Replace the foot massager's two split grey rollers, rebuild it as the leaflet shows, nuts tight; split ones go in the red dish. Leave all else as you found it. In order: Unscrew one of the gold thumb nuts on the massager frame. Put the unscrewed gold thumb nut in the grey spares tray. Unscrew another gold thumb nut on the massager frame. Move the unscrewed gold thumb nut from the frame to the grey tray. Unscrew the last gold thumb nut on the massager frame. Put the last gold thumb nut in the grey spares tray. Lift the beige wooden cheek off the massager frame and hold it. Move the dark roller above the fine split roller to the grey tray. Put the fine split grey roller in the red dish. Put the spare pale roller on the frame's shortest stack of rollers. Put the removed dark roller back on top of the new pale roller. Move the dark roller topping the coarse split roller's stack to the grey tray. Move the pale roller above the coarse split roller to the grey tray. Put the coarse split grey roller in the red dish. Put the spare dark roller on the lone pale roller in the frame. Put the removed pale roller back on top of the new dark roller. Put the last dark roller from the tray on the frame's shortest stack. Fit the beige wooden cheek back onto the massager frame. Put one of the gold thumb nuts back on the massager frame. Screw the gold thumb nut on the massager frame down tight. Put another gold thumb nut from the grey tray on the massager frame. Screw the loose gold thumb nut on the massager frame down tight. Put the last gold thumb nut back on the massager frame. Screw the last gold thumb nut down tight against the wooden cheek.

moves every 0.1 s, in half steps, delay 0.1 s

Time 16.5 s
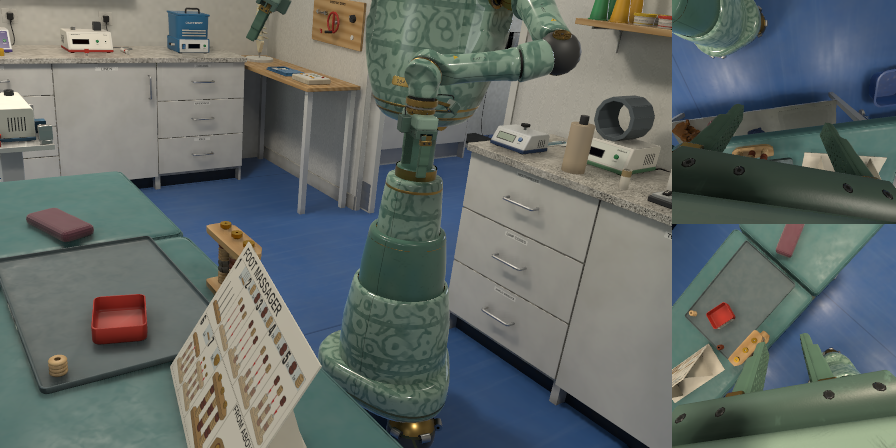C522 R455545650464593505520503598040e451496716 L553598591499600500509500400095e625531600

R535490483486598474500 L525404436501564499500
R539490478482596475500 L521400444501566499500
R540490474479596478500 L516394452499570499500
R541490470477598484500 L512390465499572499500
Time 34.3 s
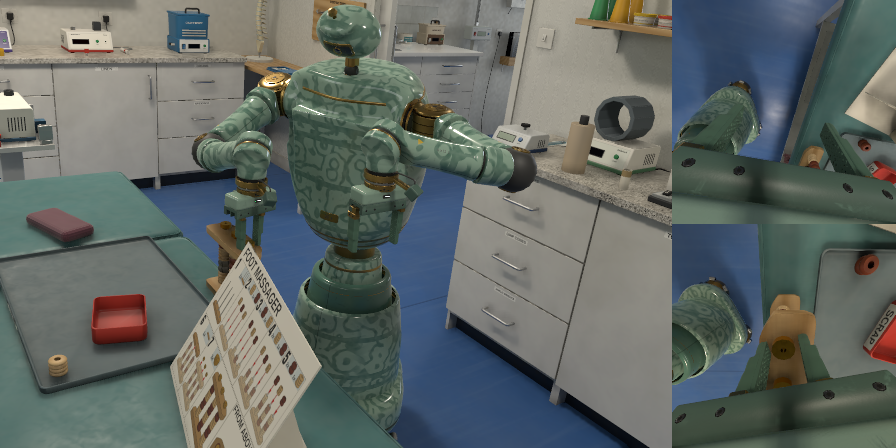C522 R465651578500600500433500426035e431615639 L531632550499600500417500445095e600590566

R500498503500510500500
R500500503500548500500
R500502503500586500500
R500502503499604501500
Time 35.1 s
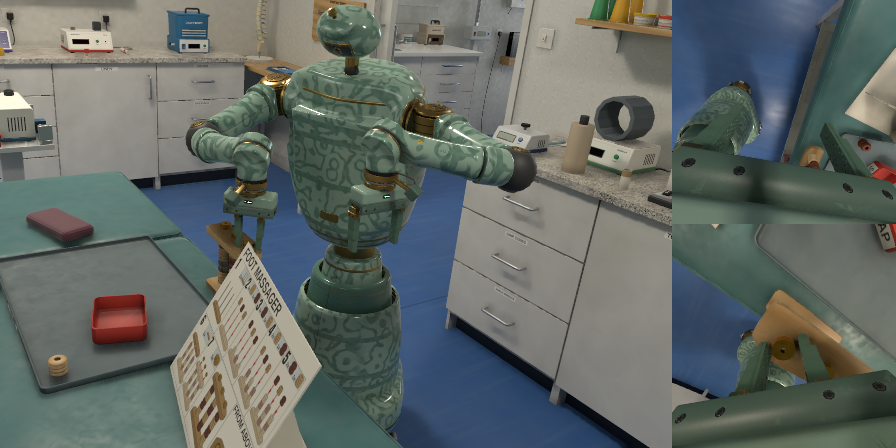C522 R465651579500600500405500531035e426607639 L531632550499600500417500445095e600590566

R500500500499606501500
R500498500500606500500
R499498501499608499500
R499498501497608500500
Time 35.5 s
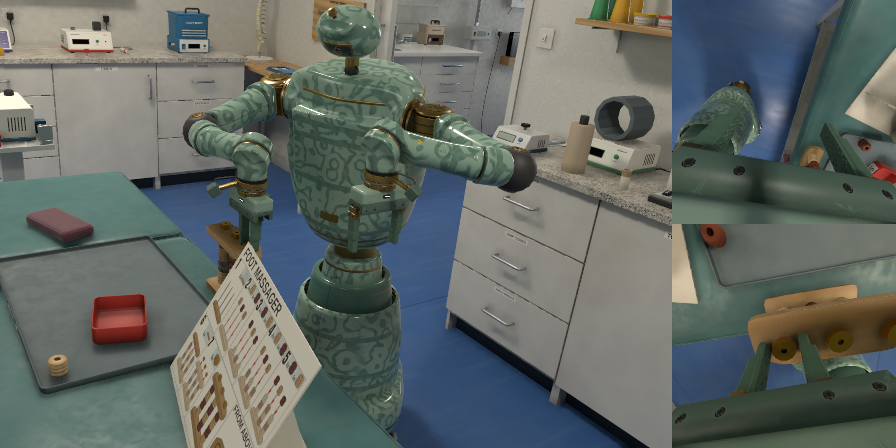C522 R465652579500600500457500590035e424601639 L531632550499600500417500445095e600590566

R501498501499606501500
R501498501500606500500
R501500501499606499500
R500500500499606499500
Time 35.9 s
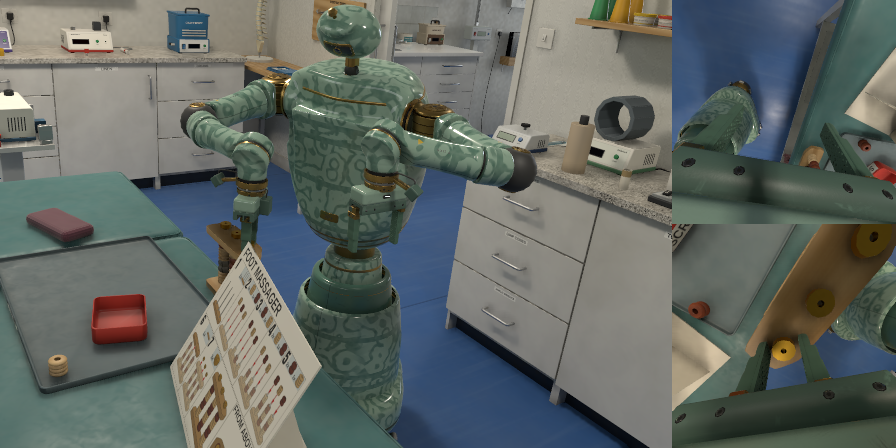C522 R465652579500600500535500594035e423595638 L531632550499600500417500445095e600590566

R500498500500606500500
R500498500500606500500
R501498501500608500500
R500498503500606500500
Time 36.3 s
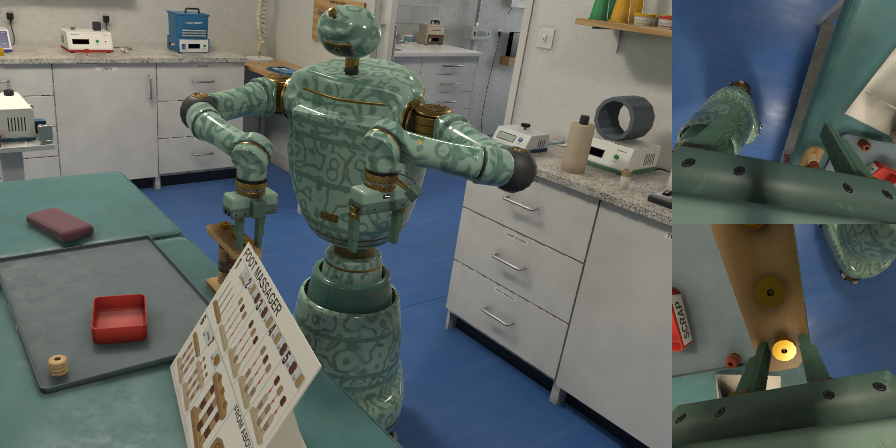C522 R465652578500600500592500539035e424589638 L531632550499600500417500445095e600590566

R499498501497606500500
R500498500497606500500
R501498501499606499500
R501498501500606500500
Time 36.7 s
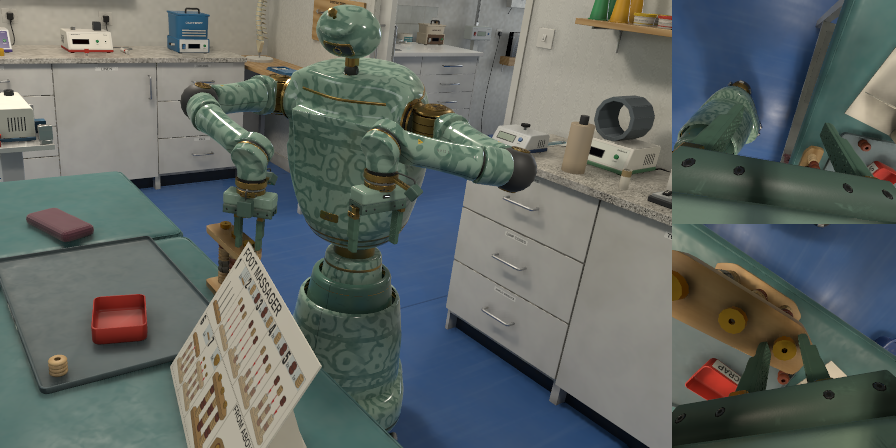C522 R465652579500600500592500461035e424583638 L530632550500600500417500445095e600590566

R500500500500608500500
R500500500499608499500
R501498501499596499500
R501498501500556500500
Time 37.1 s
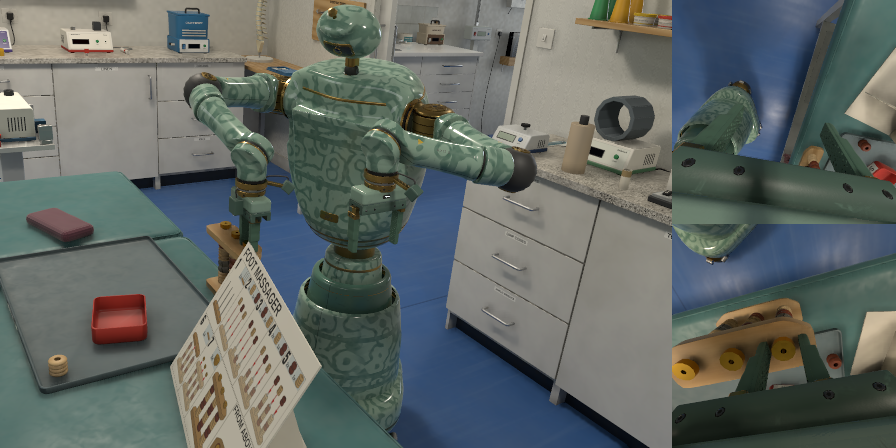C522 R465652578500600500538500408035e427576637 L530632550500600500417500445095e600590566

R501498501500518500500
hold
R499498501500500500486
hold
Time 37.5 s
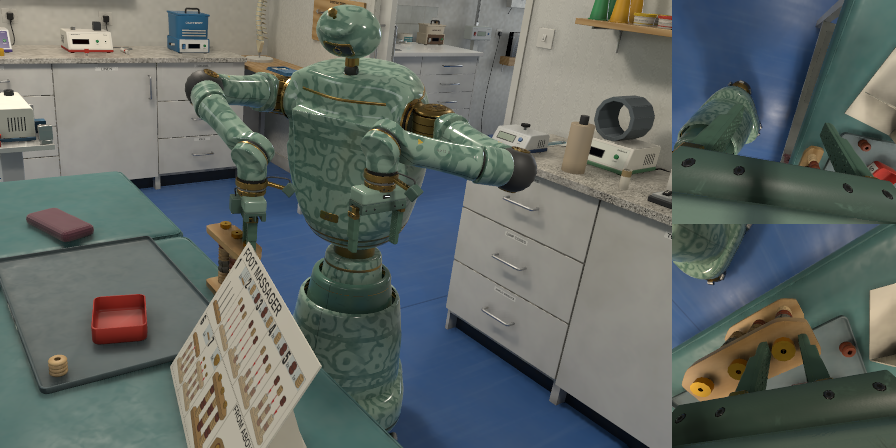C522 R465652579500600500530500405030e427576637 L530632550499600500417500445095e600590566

hold
hold
R500500500500490500500
R500500500500450500494
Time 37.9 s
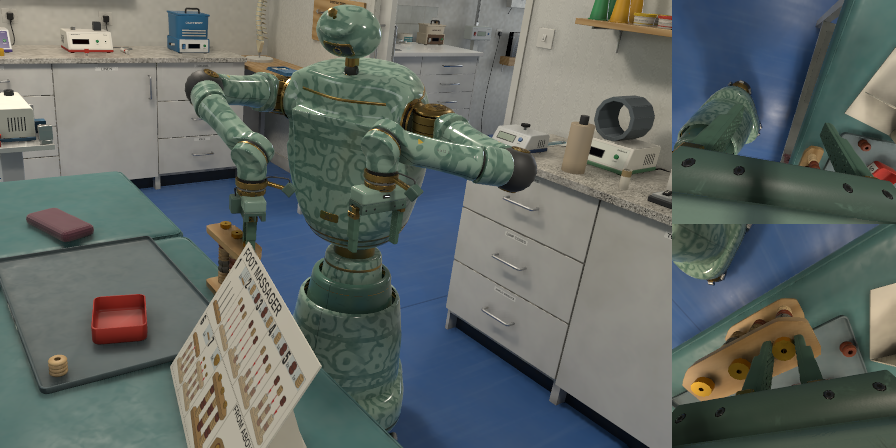C522 R465652579500600500533500406026e427576637 L531632550499600500417500445095e600590566

R500500500500412500500
R500500500500396500500
R500500500500392500500
R500500500500392500500
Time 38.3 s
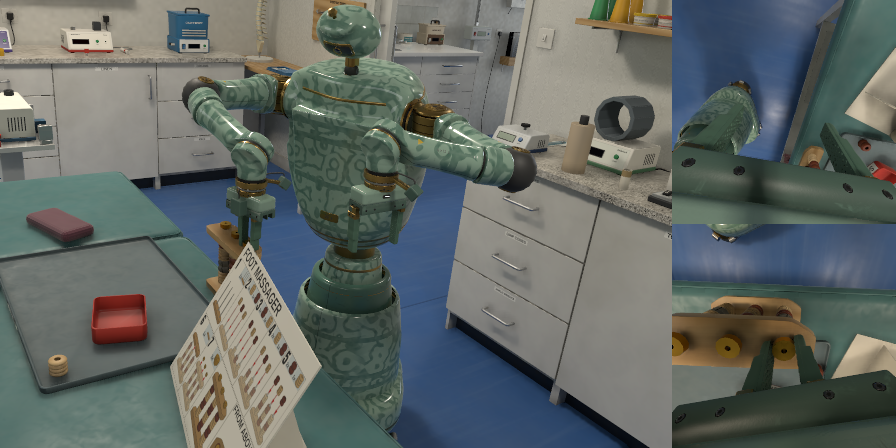C522 R465652579500600500587500451026e425582638 L531632550499600500417500445095e600590566

R500500500501394501500
R500502500501394501500
R500502500500394500500
R499502501501392499500
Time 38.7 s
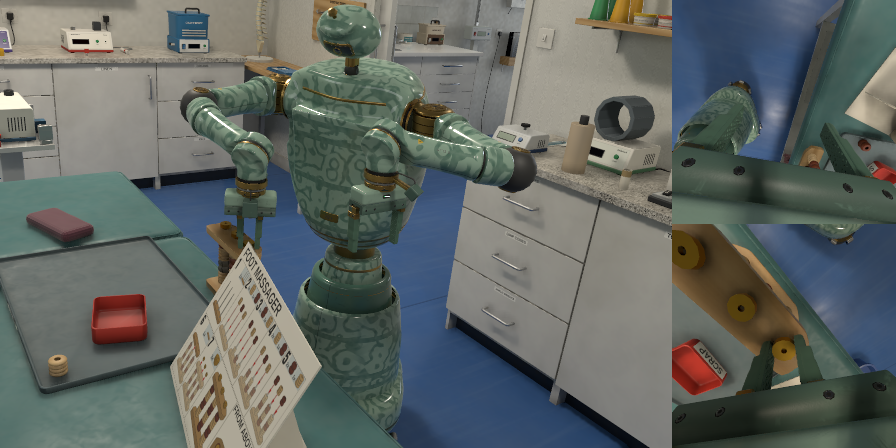C522 R465652578500600500596500529026e423589638 L531632550499600500417499445095e600590566

R500502503503392500500
R500502503501394501500
R501502501500394500500
R500502503500392500500
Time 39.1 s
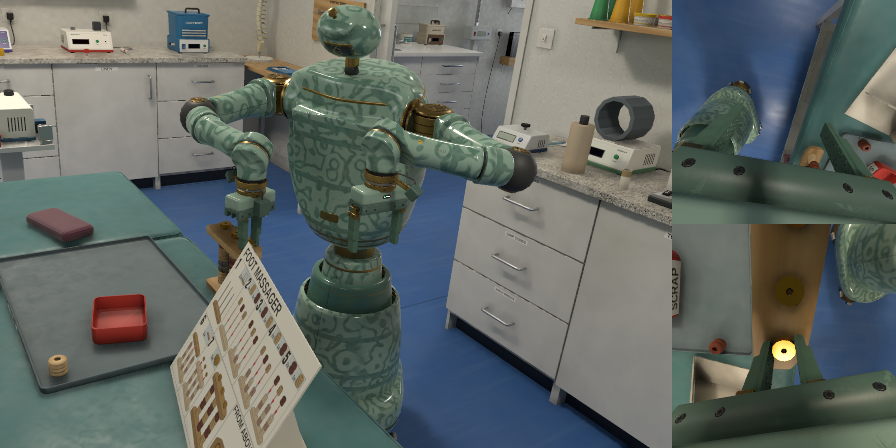C522 R465652578500600500546500589026e424595638 L531632550499600500417500445095e600590566

R500502503503392500500
R500502503503392500500
R500502503500394500500
R500502503500392500500
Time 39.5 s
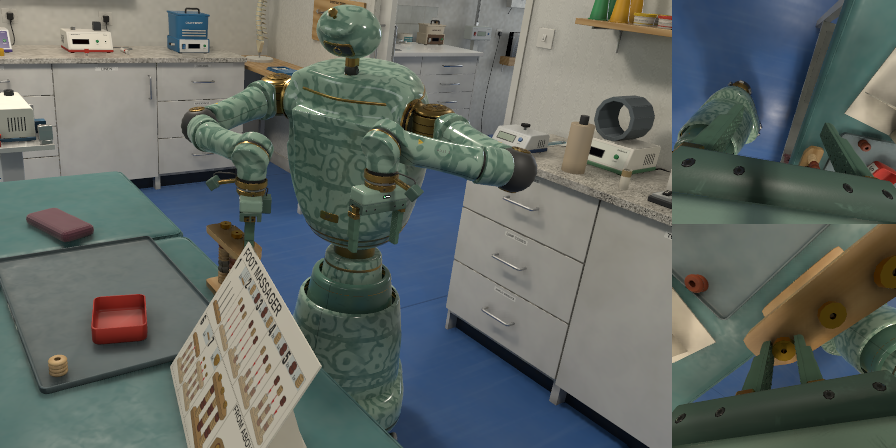C522 R465651578500600500468500595026e424601639 L531632550499600500417500445095e600590566

R500504503503392500500
R500504503503392500500
R500504503501392501500
R500504503501392501500e511534502
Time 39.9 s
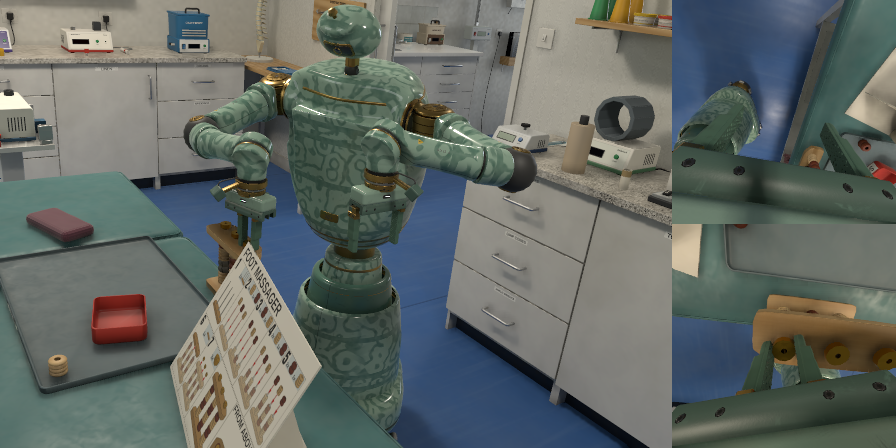C522 R465651578500600500409500542026e426606639 L531632550499600500417500445095e600590566

R500504503503394500500
R500504503503394500500
R500504503501392499500
R500504503501392499500
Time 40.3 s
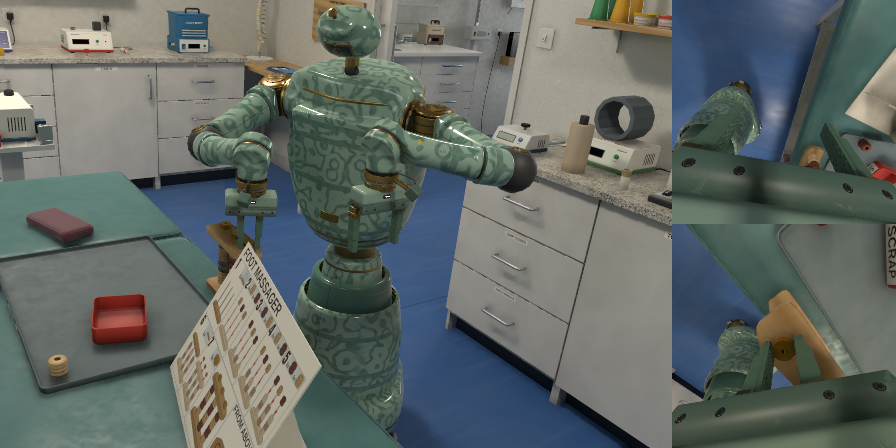C522 R465651578500600500407500463026e428612639 L531632550499600500417499445095e600590566

R500504503500402500500
R500504503500442500500
R500504503501480501500
hold
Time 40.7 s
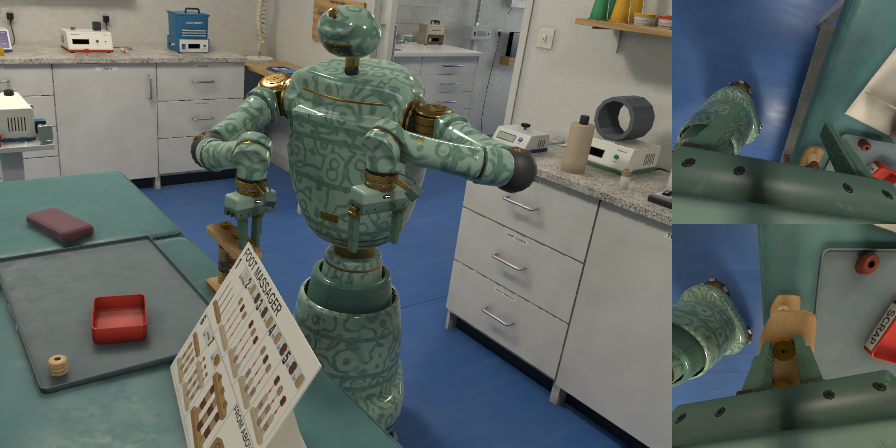C522 R465651578500600500433500426026e430615639 L531632550499600500417499445095e600590566

hold
R500500500500500500500
hold
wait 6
R500500500500500500510
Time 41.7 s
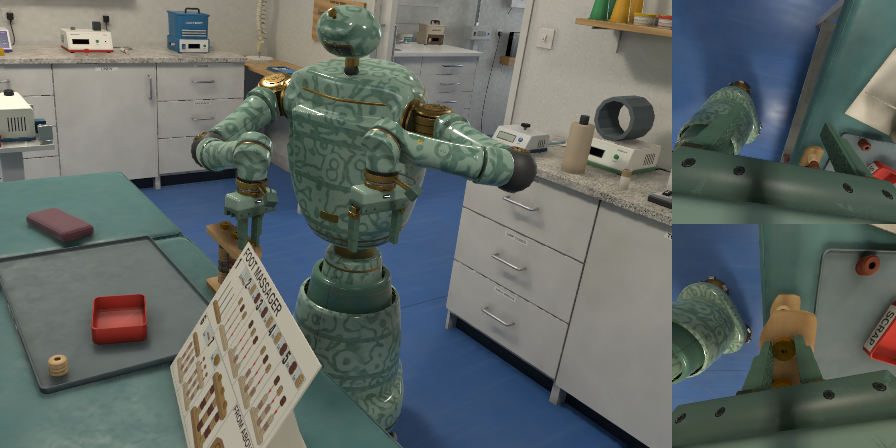C522 R465651578500600500433500426026e430615639 L531632550499600500417499445095e600590566

R500500500500500500509
hold
R500500503500532500500
R502502504500578500500
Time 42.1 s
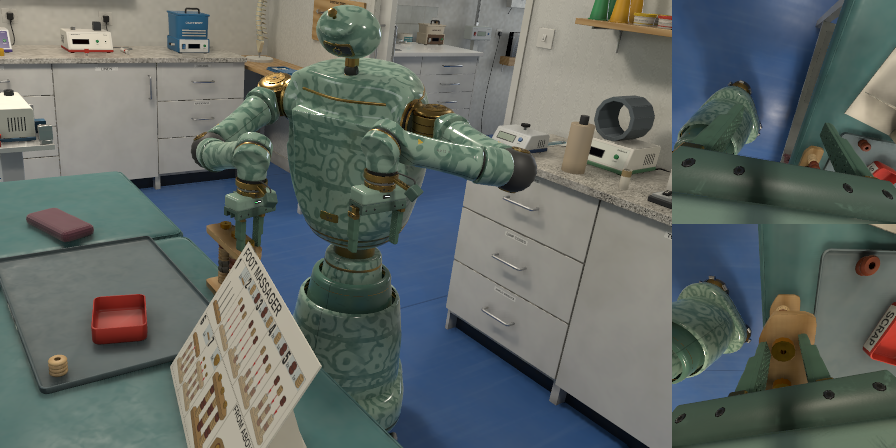C522 R465652578500600500427500432036e430614639 L531632550499600500417500445095e600590566

R500502503499602501500
R499500501499606501500
R500500500497608500500
R501500499499608499500
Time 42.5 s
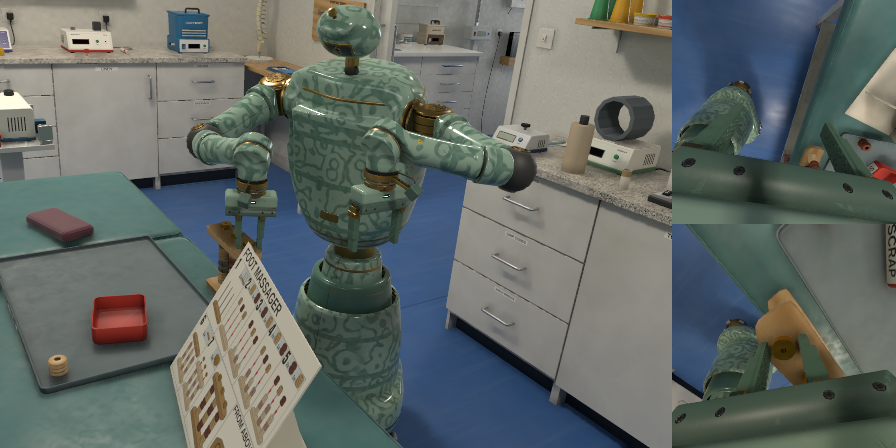C522 R465652579500600500400500503035e426608639 L531632550499600500417499445095e600590566

R500500500499606499500e493480499
R500500500499606501500
R499500501499606501500
R499500499500608500500
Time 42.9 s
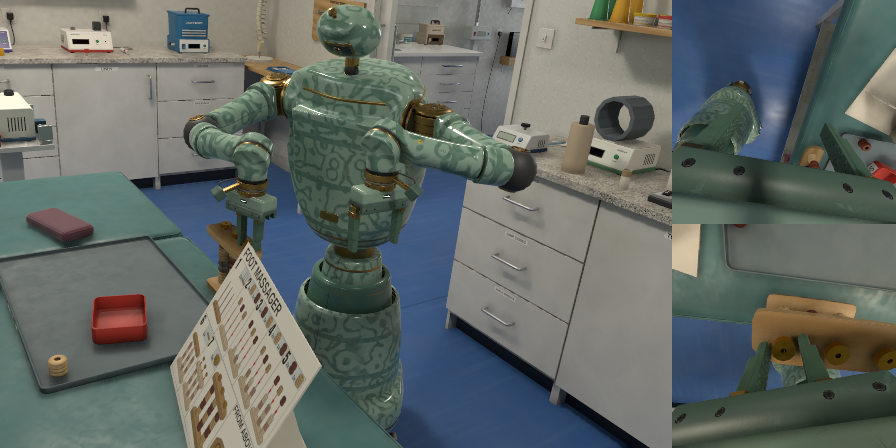C522 R465652579500600500433500574035e425603639 L531632550499600500417499445095e600590566

R499498499500608500500
R500498500499608501500
R501498501499606501500
R501498501499606499500
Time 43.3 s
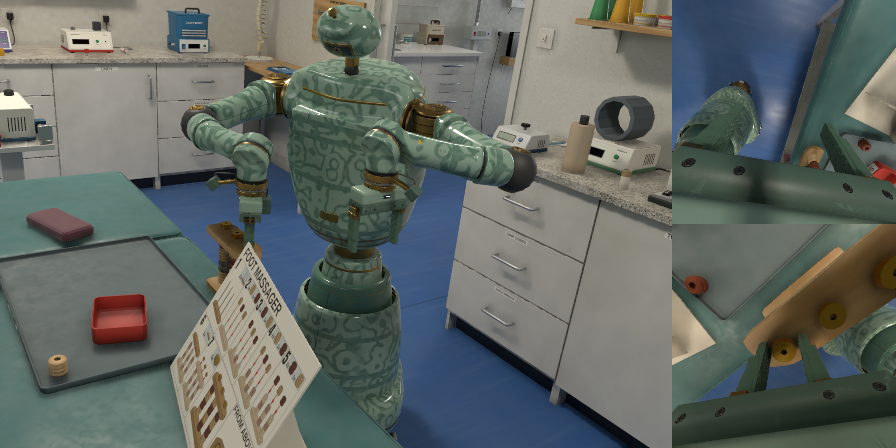C522 R465652579500600500508500600035e424597638 L531632550499600500417500445095e600590566

R500498500499606499500
R500498500500606500500
R501498501500606500500
R501498501499606501500
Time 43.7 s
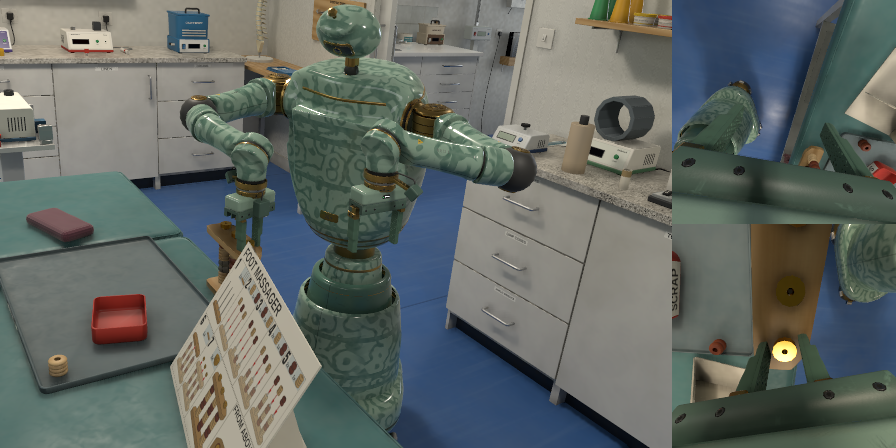C522 R465652578500600500577499564035e424591638 L531632550499600500417500445095e600590566

R499498501499608501500
R500498503499608499500
R501498501499606499500
R500498500499606499500
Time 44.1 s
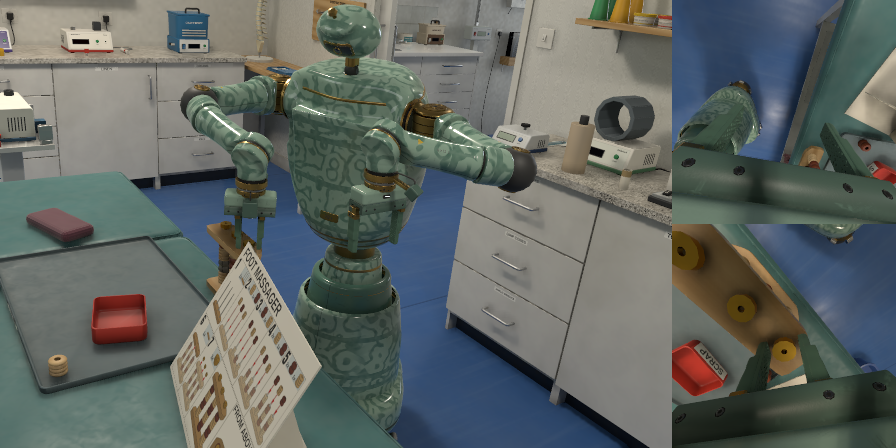C522 R465652579500600500599500488035e424584638 L530632550500600500417500445095e600590566

R500496500499606499500
R500498500500606500500
R501498501500606500500
R501498501499606501500
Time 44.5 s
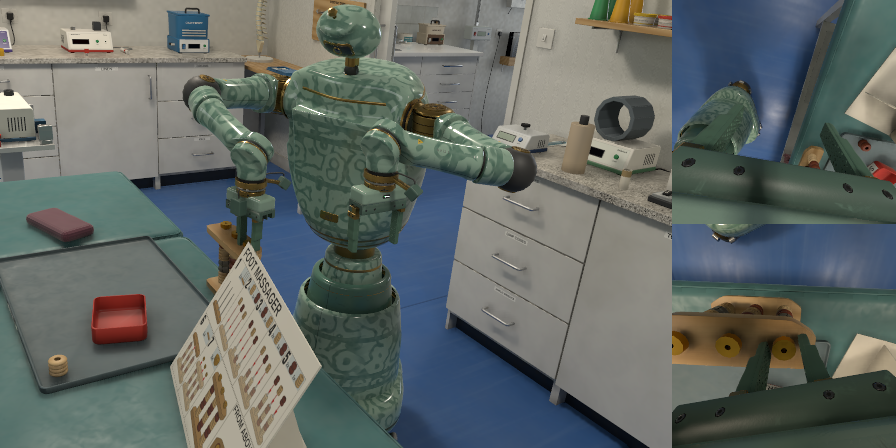C522 R465652578500600500560500420035e426578637 L530632550500600500417500445095e600590566

R501498501499574501500
R500498500499532499500
hold
R499498501500500500486
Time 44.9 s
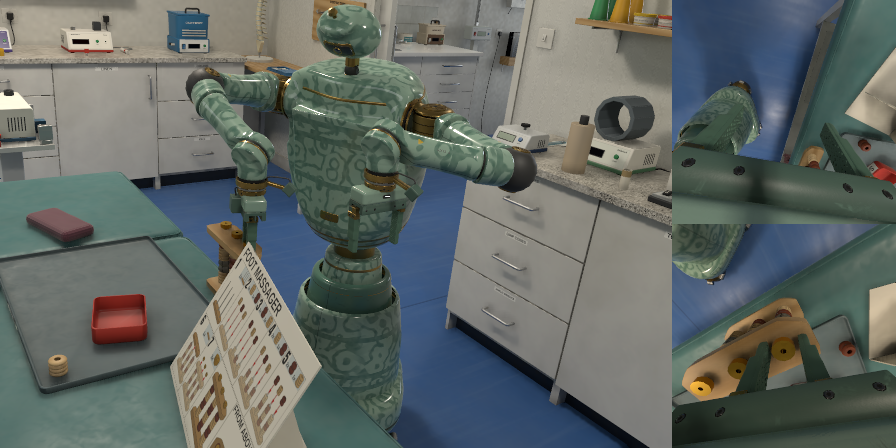C522 R465652578500600500530500405035e427575637 L530632550499600500417500445095e600590566

hold
R501498501
hold
R501498501500498500494
R501498501500466500500
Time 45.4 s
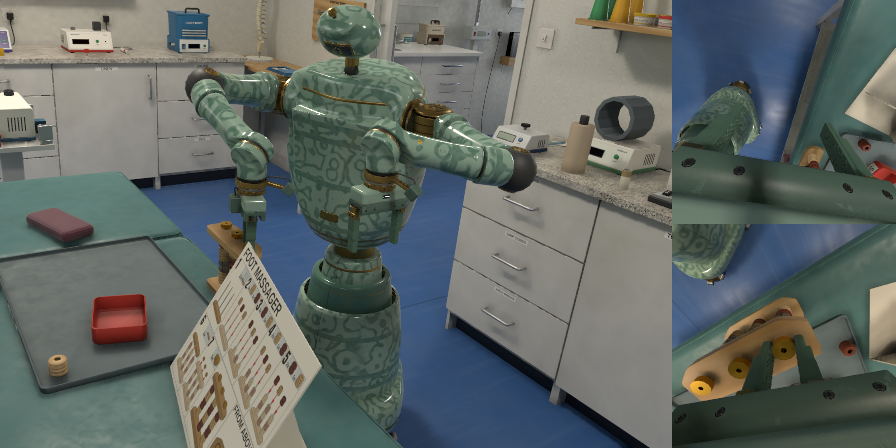C522 R465652579500600500530500405026e427575637 L530632550499600500417500445095e600590566

R501498501500424500500
R501498501501400499500
R501500501503394500500
R500500503501394501500
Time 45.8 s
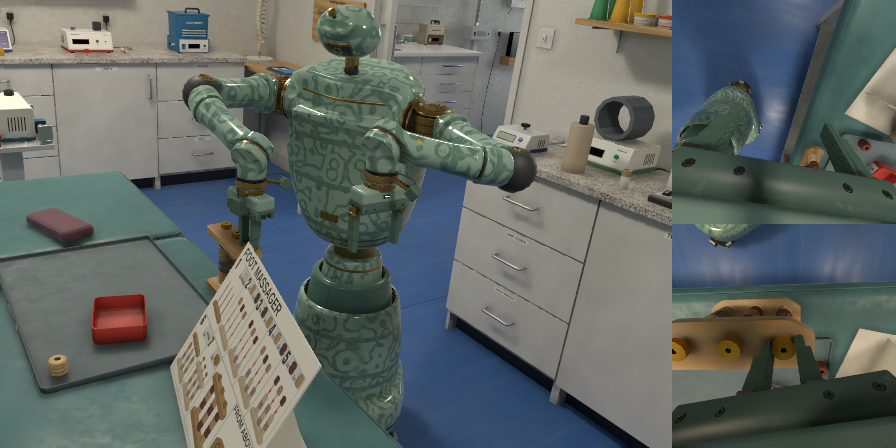C522 R465652578500600500583500444026e425581637 L530632550499600500417500445095e600590566

R500500503500394500500
R500500503501394499500
R500500503503392500500
R499500501501394501500
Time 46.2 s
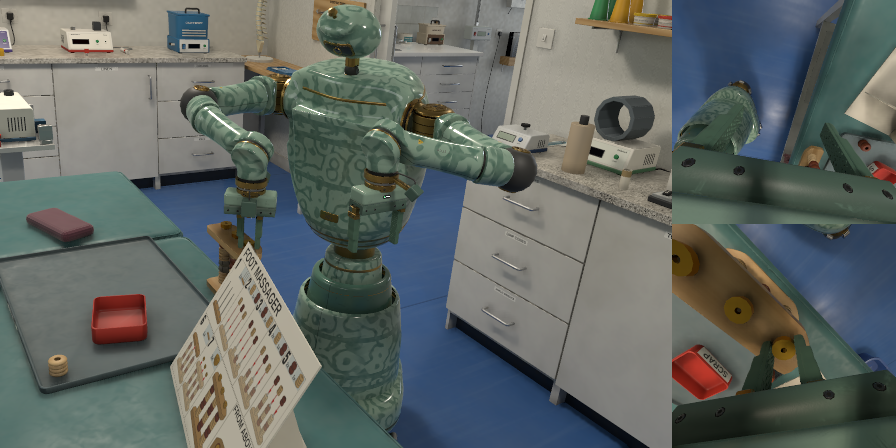C522 R465651578501600500598499521026e424588638 L531632550499600500417500445095e600590566

R499500501501394501500
R497500503500392500500
R499502501500392500500
R497502503501394501500
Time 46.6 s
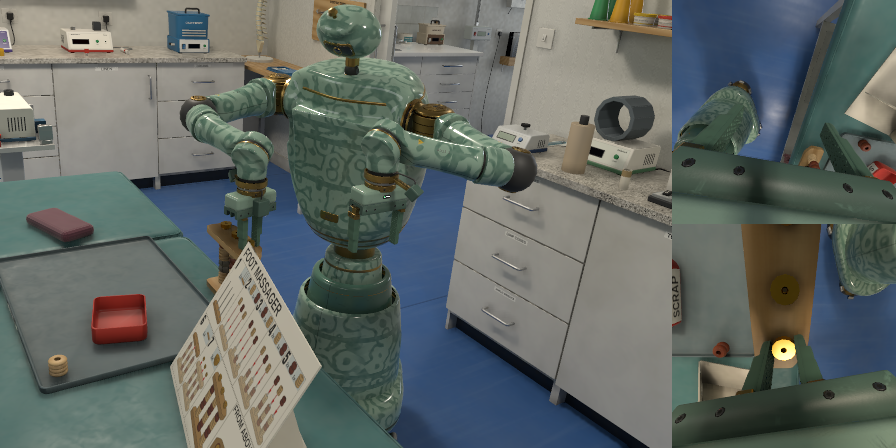C522 R465651578501600500552500585026e423594638 L531632550499600500417500445095e600590566

R499502504501394501500
R500502503501394501500
R500502503503392500500
R500502503503392500500
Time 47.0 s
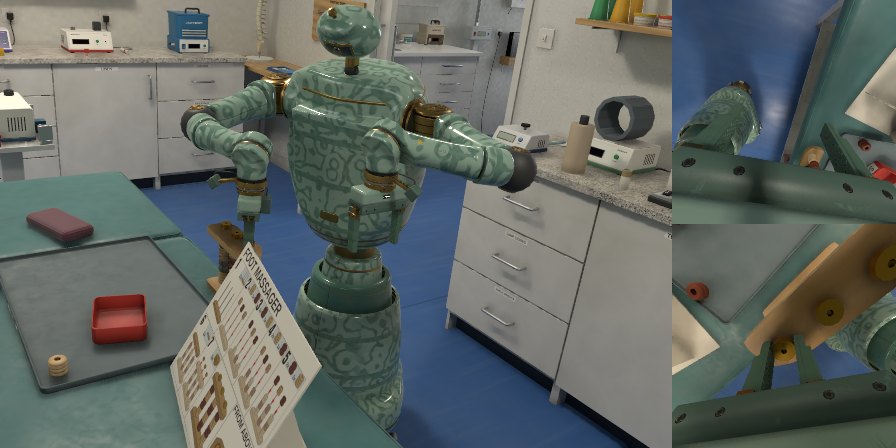C522 R465651578500600500475500597025e424600639 L530632550499600500417500445095e600590566

R500502503503394500500
R502502504503394500500
R502502504503392500500
R502502504503392500500
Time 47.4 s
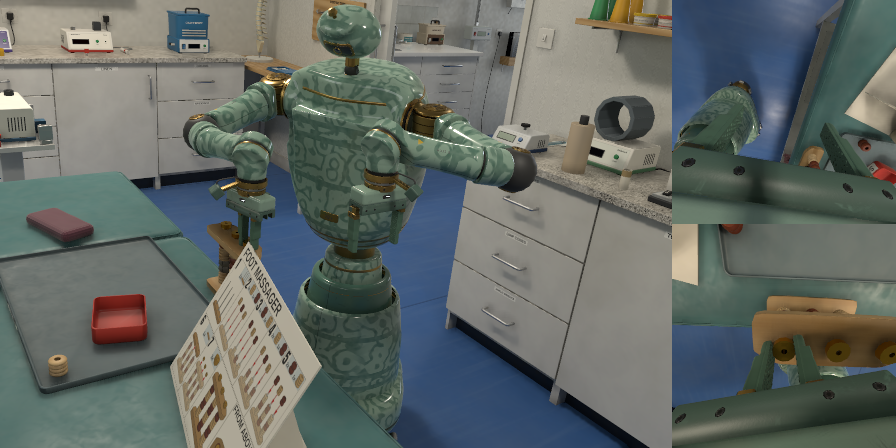C522 R465651578500600500413500549024e426605639 L531632550499600500417500445095e600590566

R500502503501392501500
R499504504501394501500
R499504504503394500500e511532502
R499504504503392500500
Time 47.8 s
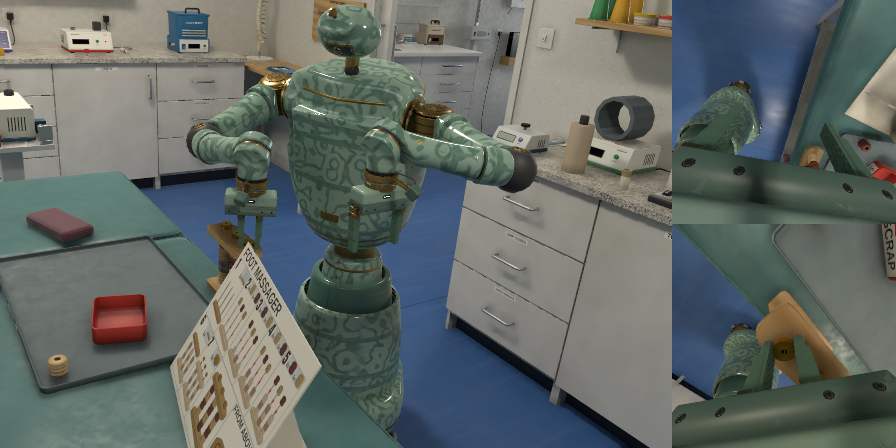C522 R465651578500600499404500471024e428611639 L531632550499600500417499445095e600590566

R499504504503394500500
R499504504501426501500
R499504504501468501500
hold
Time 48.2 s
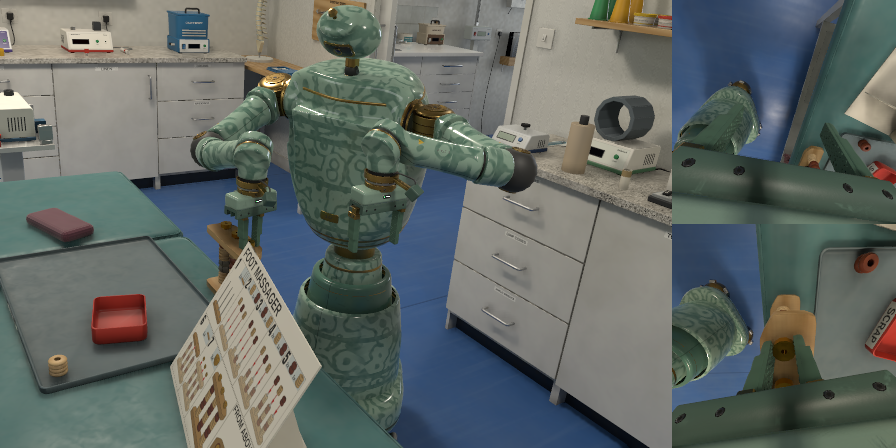C522 R465651578500600499433500426024e430615639 L531632550499600500417499445095e600591566

hold
R499498501500500500500
hold
hold
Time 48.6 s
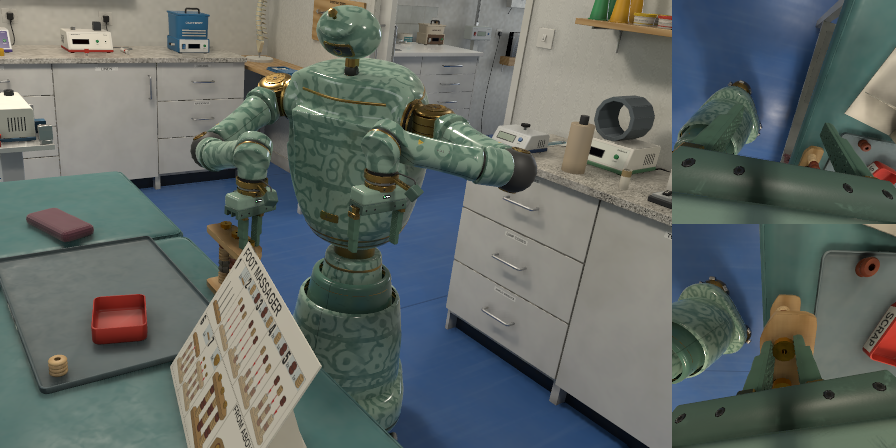C522 R465651578500600499434499425024e430615639 L531632550499600500417500445095e600591566

hold
hold
R500498503500500500500
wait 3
R499498501500502500511
hold
R501498501
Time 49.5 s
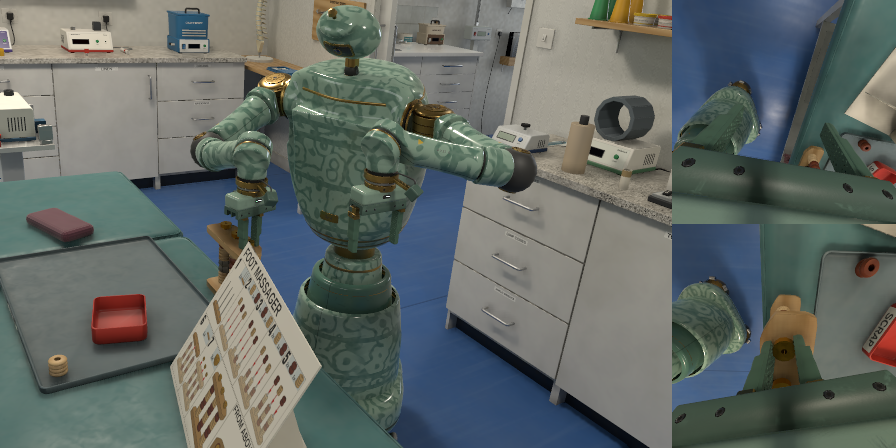C522 R465651578500600499434499425035e429615639 L531632550499600500417500445095e600591566

R503500500500500500500
R501500501501518501500
R502502504501560501500
R499502504500594500500
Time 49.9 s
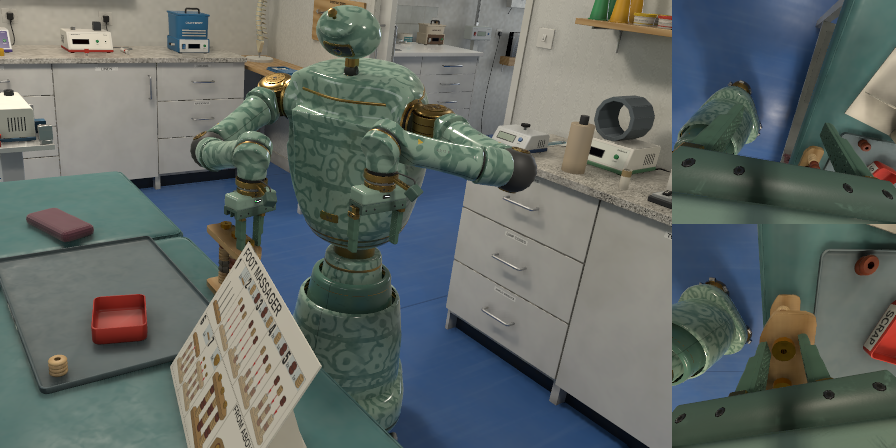C522 R465651578500600500426500433035e429613639 L530632550499600500417500445095e600591566

R500502503497606500500
R499500501497608500500
R500498500500608500500
R500498500500606500500e494478497
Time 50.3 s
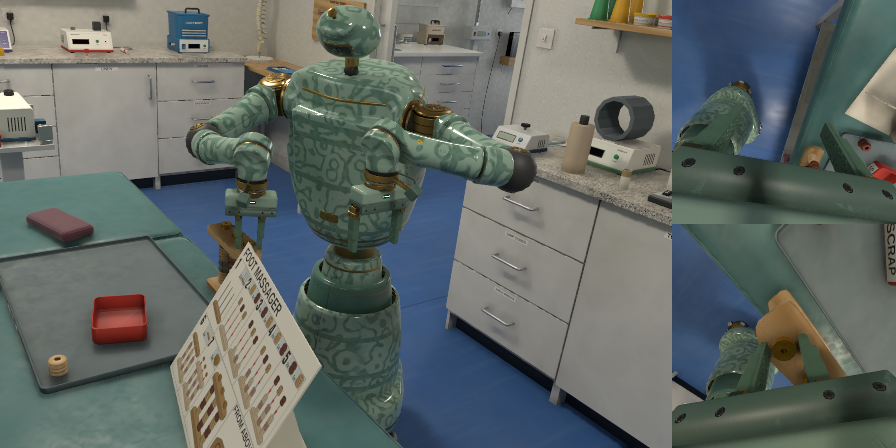C522 R465652579500600500400500506035e426607639 L530632550499600500417500445095e600591566

R501498501499606501500
R501498501497606500500
R500498500499608499500
R499498501499606499500
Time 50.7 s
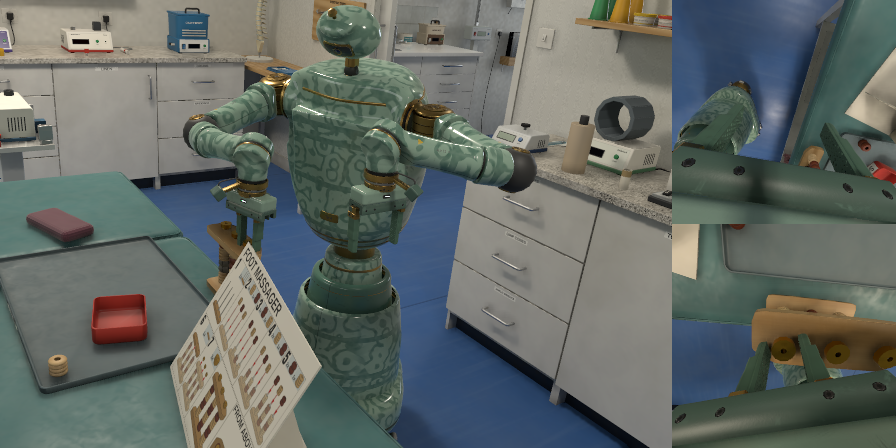C522 R465652579500600500435500576035e424602639 L531632550499600500417500445095e600591566

R500498500499606501500
R501498501500606500500
R501498501500608500500
R500498500500608500500
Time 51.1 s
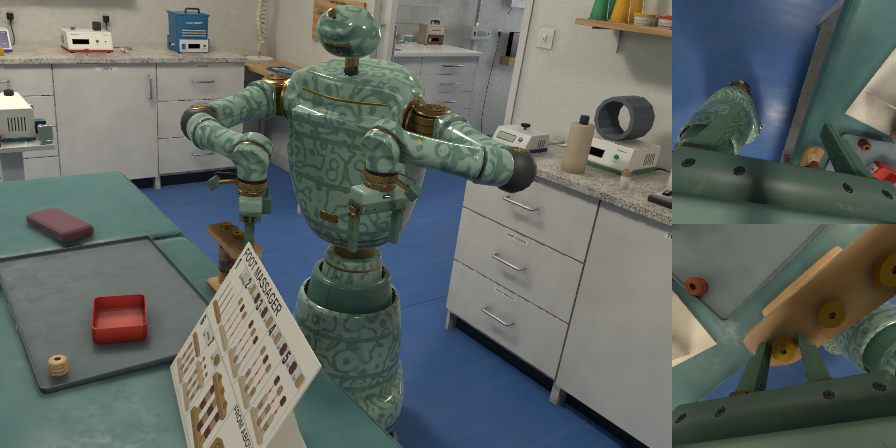C522 R465652579500600500510500600035e424596638 L531632550499600500417500445095e600591566

R500498500497606500500
R501498501497606500500
R500498503500606500500
R501498501500606500500
